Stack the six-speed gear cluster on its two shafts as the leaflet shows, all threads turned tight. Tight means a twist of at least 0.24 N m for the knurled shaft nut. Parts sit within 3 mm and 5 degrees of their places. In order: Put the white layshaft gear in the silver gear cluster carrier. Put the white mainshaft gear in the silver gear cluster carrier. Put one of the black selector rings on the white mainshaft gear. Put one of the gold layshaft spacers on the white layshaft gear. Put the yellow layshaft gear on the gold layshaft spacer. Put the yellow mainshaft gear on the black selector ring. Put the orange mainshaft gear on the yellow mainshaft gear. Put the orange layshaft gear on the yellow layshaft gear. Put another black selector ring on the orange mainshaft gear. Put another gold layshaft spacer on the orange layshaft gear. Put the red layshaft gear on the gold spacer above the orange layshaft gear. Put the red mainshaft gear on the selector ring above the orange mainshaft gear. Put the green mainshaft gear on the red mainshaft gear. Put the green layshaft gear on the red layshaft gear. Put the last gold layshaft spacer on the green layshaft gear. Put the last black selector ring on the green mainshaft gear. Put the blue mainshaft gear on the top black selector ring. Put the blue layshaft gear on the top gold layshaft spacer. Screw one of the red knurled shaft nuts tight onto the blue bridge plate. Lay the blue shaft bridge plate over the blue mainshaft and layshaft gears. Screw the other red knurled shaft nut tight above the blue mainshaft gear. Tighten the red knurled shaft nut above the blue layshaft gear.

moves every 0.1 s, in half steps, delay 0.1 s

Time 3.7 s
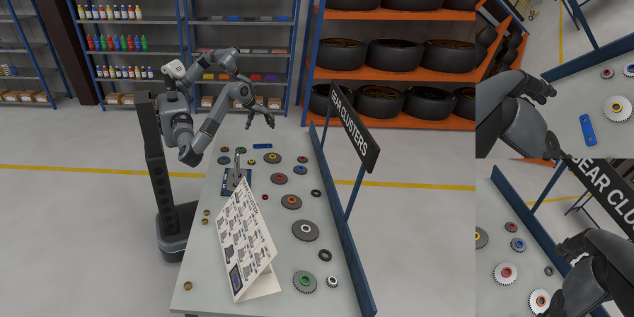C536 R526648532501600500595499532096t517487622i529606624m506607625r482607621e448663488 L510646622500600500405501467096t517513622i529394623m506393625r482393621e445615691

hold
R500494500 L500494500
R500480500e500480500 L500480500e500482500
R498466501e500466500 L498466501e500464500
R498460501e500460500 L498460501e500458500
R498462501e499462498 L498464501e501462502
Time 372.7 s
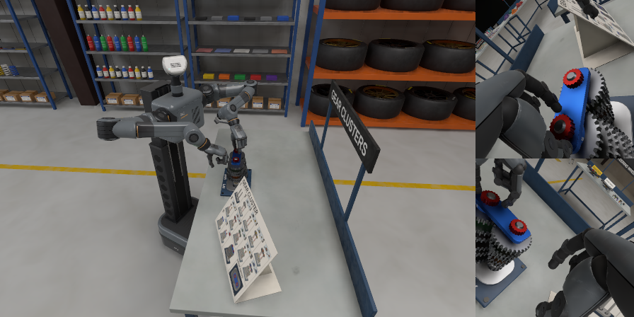C536 R478689508504600501598496518031t517514623i526579625m506543574r487540566e363633494 L500700556502600495445505583024t517481624i526426625m506456575r487460567e520652665

L502504499503500501500t500495500i500504500
L502504499503500501500t500495500i500504500
Lt500500499i500504500
Lt500498500i500501500
Lt501485497i499512497m500500499r500500499
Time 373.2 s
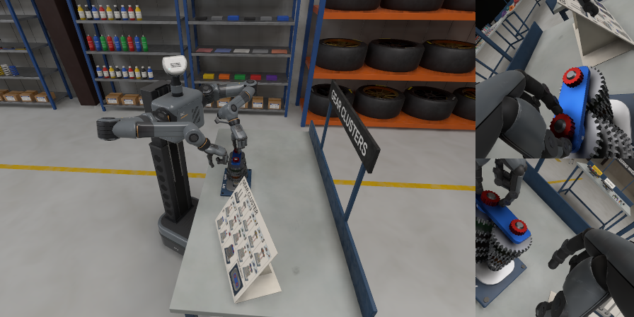C536 R478689508504600501598496518031t517514623i526579625m506543574r487540566e363633494 L501700556501600497445503583020t517479624i526431625m506456575r487460567e520652664

L501504502500502500500t503470492i498525491m500500497r500500497
L502504499500514500500t504462486i497533485
L502504499500526500500m500500497r500500497e496490519
L503504498499532498500t505463485i497534484m500500497r500500497
L503504498499532498500m500500497r500500497
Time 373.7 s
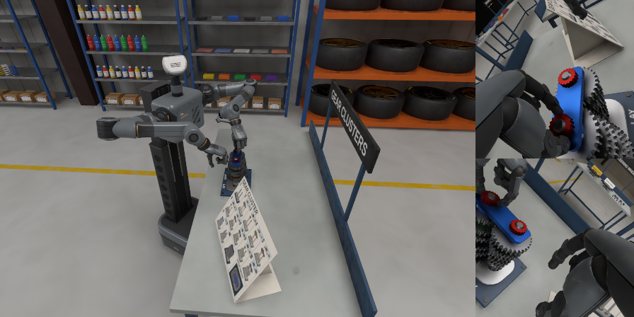C536 R478689508504600501598496518031t517514623i526579625m506543574r487540566e363633494 L500700556500600497457503590015t516476623i525433624m506456571r487460563e520651666

L503504498498520501500m500500497r500500497
hold
Lm500500497r500499497
hold
L503504498500504500500t505464486m500500497r500499498
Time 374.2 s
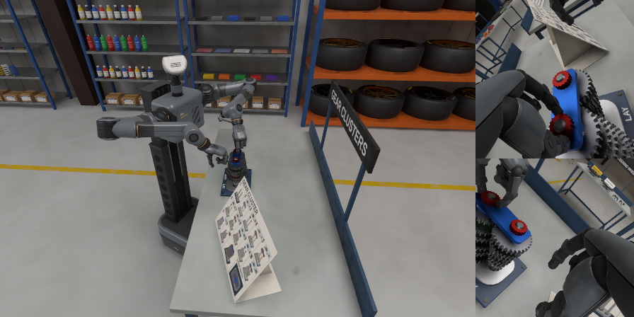C536 R478689508504600501598496518031t517514623i526579625m506543574r487540566e363633494 L500700556500600496468504595015t516476623i525433624m506456567r487459559e519650669

L503504498500518500500
L503504498500532500500m500499498r500499499
L503504498500538500500
L503504498500536500500
R502500499 L503504498500524500500
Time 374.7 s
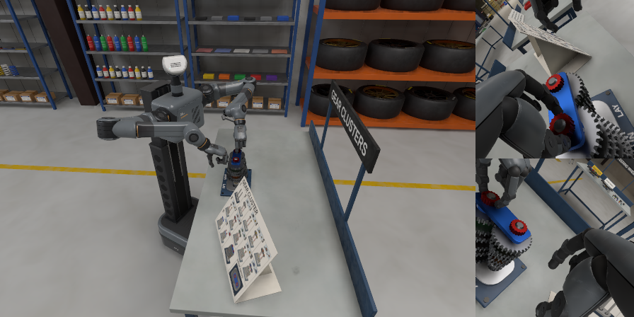C536 R478689508504600501598496518031t517514623i526579625m506543574r487540566e363633494 L501700556499600497490503599016t518476623i525433624m506455564r487458557e518649670

hold
hold
hold
L502504499500518500500
L503504498498534501500
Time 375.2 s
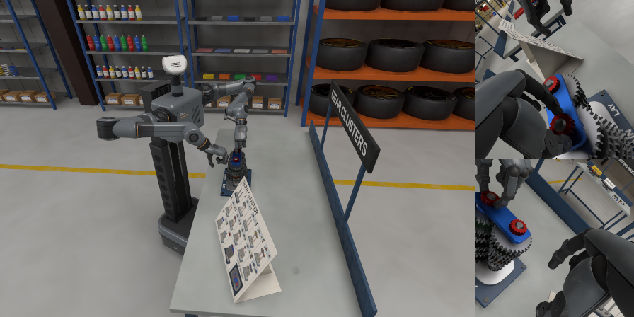C536 R478689508504600501598496518031t517514623i526579625m506543574r487540566e363633494 L501700556499600497498503600016t518476623i525432624m506455564r486458557e518648670

L503504498498540501500
L503504498499538498500e502492489
L501504497499526498500t500463485
hold
hold
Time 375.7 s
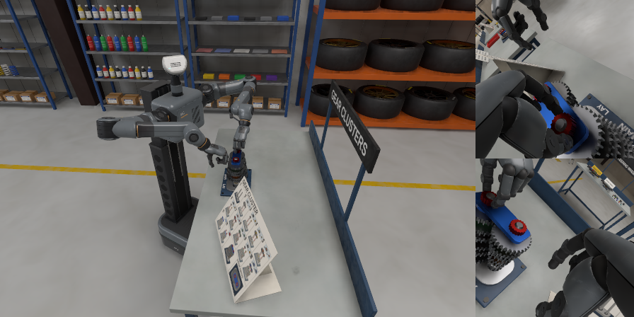C536 R478689508504600501598496518031t517514623i526579625m506543574r487540566e363633494 L501700556499600497525504597016t520476623i525432624m506455564r486458557e519647669

hold
L502506499500518500500
L503506498500532500500
L503506498501536502500
L502506499501536502500
